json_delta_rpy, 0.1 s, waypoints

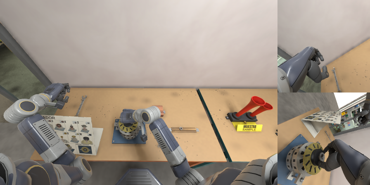R 417 68 179, 39 3 -92, 0 100 3, 17, tips 15 25 124, 15 69 125, 6 45 63, -10 43 56, -22 42 51. L 493 390 331, 41 0 -91, -91 0 -41, 9, tips 17 -30 106, 18 -64 108, 7 -44 74, -10 -40 66, -21 -39 60. Base. Head 0 50. Camera 109 1 810, 64 0 -77, 0 -100 0

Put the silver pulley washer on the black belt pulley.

{"right": {"position": {"x": 0.2, "y": -0.2, "z": -1.3}, "rotation": {"roll": 0.0, "pitch": 0.1, "yaw": 0.0}, "grip": 0.19, "thumb": {"thumb_x": 0.0, "thumb_y": -2.0, "thumb_z": 0.0}, "index": {"index_x": 0.0, "index_y": 1.0, "index_z": 0.0}, "middle": {"middle_x": 0.0, "middle_y": 0.1, "middle_z": 0.7}, "ring": {"ring_x": -0.2, "ring_y": 0.2, "ring_z": -0.3}, "little": {"little_x": 0.6, "little_y": -0.9, "little_z": 0.6}}, "left": {"position": {"x": 0.3, "y": -0.4, "z": 0.1}, "grip": 0.09, "thumb": {"thumb_x": 0.0, "thumb_y": 0.2, "thumb_z": 0.0}, "index": {"index_x": 0.0, "index_y": -0.1, "index_z": 0.0}, "middle": {"middle_x": 0.0, "middle_y": 0.0, "middle_z": 0.1}, "ring": {"ring_x": -0.8, "ring_y": -0.1, "ring_z": -0.1}, "little": {"little_x": 0.4, "little_y": -0.5, "little_z": 0.0}}, "base": {"forward": 0.2, "left": -0.2, "turn_left": 0.0}}
